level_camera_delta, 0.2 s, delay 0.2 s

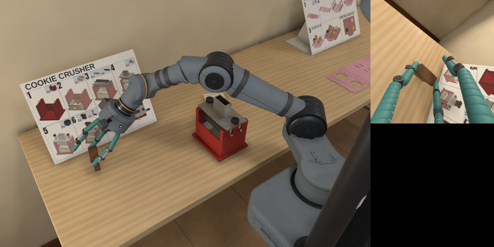R -330 771 723, -66 72 -23, -68 -70 -24, 77. Base. Camera 872, -1 67 74, 100 1 0

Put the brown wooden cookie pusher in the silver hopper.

R500493500500500500490 B500500500
